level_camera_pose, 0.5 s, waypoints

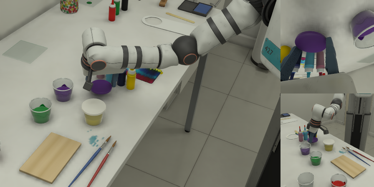R -93 795 1050, -7 96 28, -96 0 -26, 73. Camera 839, 6 61 79, 100 -9 0
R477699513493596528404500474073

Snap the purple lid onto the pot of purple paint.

R476692512492596528405500470064
